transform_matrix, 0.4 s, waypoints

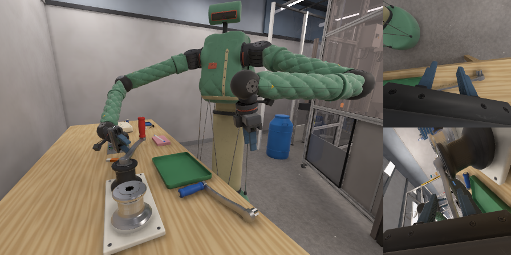R 859 -104 140, 22 96 -16, -23 -11 -97, 42. L 707 345 189, -22 11 -97, 82 56 -13, 42. Camera 1308 455 394, -84 -48 -25, -50 87 0
right matrix: 0.948 -0.232 0.217 0.859 -0.247 -0.107 0.963 -0.104 -0.200 -0.967 -0.159 0.140; gripper: 0.042
left matrix: -0.524 0.822 -0.224 0.707 0.825 0.555 0.106 0.345 0.211 -0.129 -0.969 0.189; gripper: 0.042

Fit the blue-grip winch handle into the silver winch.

right matrix: 0.949 -0.232 0.216 0.847 -0.245 -0.108 0.963 -0.157 -0.200 -0.967 -0.159 0.171
left matrix: -0.285 0.947 -0.146 0.727 0.904 0.316 0.287 0.307 0.318 -0.050 -0.947 0.164
